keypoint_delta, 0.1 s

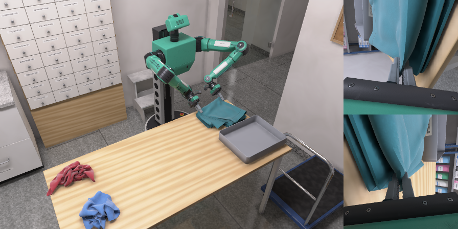R 213 1315 1702, 52 53 -66, 31 -84 -43, 7. L 403 1311 1860, 51 54 -67, -30 84 45, 6. Base. Camera 1369, -1 62 79, 100 1 0

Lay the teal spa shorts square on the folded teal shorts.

R499505504498494495495502499 L499505504501495498499503503 B500500500
